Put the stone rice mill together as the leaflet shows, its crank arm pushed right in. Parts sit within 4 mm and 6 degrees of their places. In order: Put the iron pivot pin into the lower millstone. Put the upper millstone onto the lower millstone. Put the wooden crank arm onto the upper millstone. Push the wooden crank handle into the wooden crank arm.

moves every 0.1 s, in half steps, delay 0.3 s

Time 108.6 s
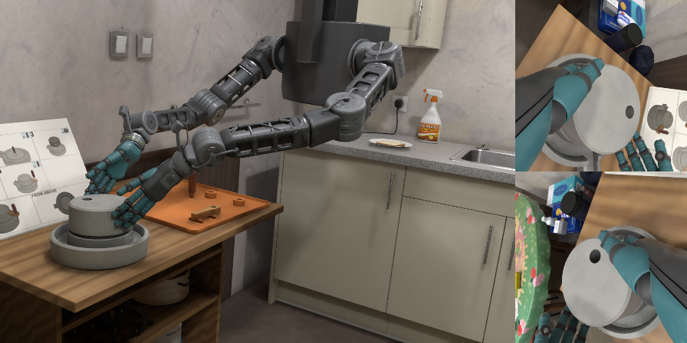C513 R420586569540526412427568487030t555604574i526643597m505654601r482644598e461552695 L428588562421528554525434571029t555396574i527357597m505346601r482355597e557538581

Rm500475519 Lm504526519
Li500521515m503525518
Ri500481514m499477517 Lm503524517
R530486477i499482513m499478517 L475478540i499520514m502523517
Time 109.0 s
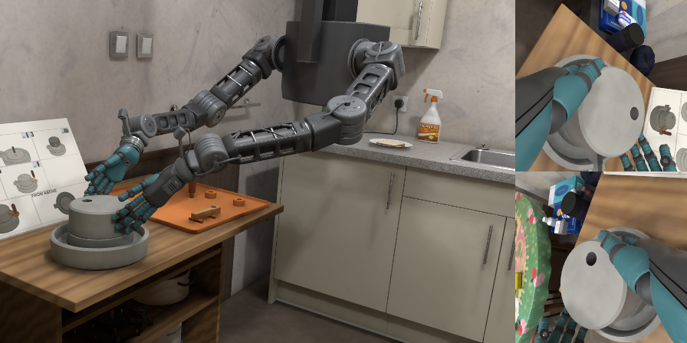C513 R419587570540525412427567486025t555604574i530639602m508650605r482645597e462553696 L429590561421527555526434571025t555396574i530361602m508350606r482355597e557540582

R520486491m498479516 L486478526i499519514m502522516
R510486505i499483512m498480516 L499478511i498518513m502521516
R503484516i498484511 L511478501i498517512e508508499
R499476522i498487509m498485512 L520474496m502517512
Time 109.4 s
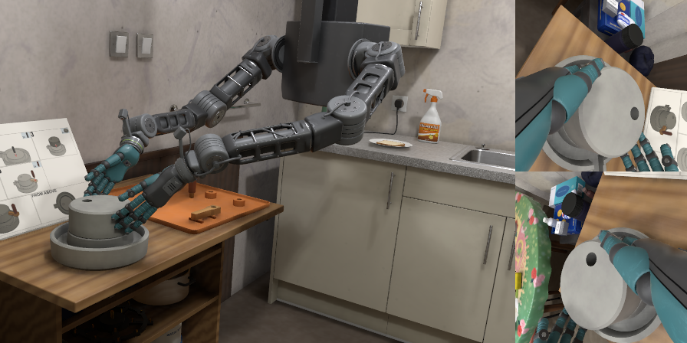C513 R419587570540525412426566486025t555604574i529638602m507650606r482645597e461553696 L429590560421527555527435571025t555396574i529361602m507351606r482355597e557540582

R504458526i498492505m499489508 L523456499i499509506m501512508
R508440529i498503499m500494504 L528440503i499502502m500504503
R510426530i499513491m501498501e480506541 L531420504i500488492m499498499
R511424528i500514489m501509492e479500537 L532416506i500484488m498491494
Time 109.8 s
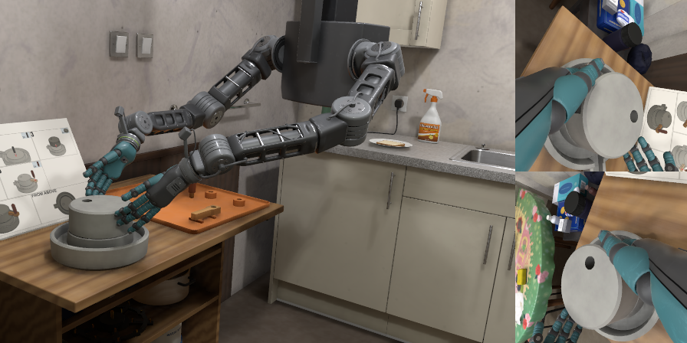C513 R418585575544522413429567481014t555604574i528625612m504640615r482645597e460555700 L433587557422523558530432567013t555396574i527374611m508361615r482355597e560540581

R510438522i500511491m501515487 L528430508i500487489m497486488
R507456515i500508492m500514488 L519452506i500492492m498486487
R503478508i500505494m500508492 L509476503i500494494
Rm500505495 L503490501m499495495
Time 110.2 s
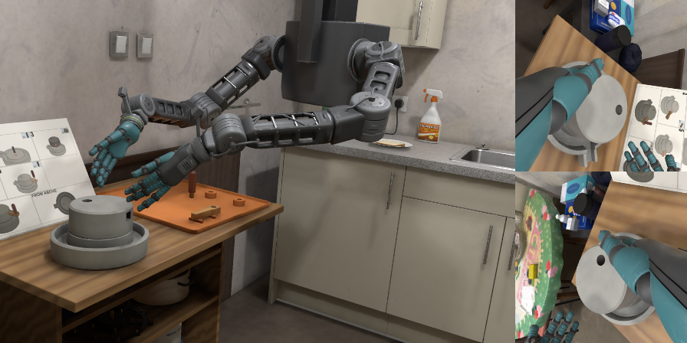C513 R419572580546520413430568478015t555604574i526632607m504635618r482645597e456556709 L438574558423521560533432566014t556396574i526370609m507364617r482355597e571535574

hold
Lm500499499
hold
hold
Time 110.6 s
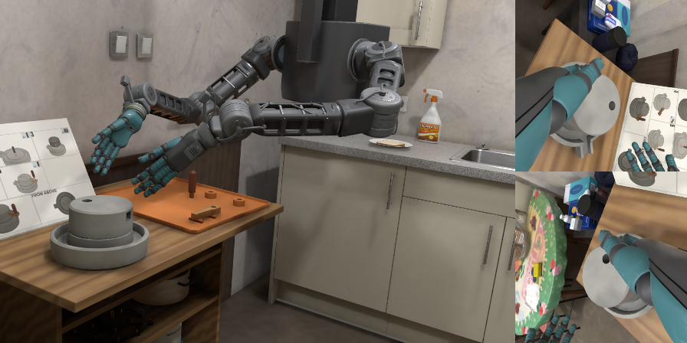C513 R420564583546519414430568477028t555604574i526643597m504652603r482645597e455556711 L441566559423520560533432565029t555396574i527357597m505348603r482355597e575533572

B499503507
B496511521
R504500499i500500501 B493520538
B492529552
B492534561
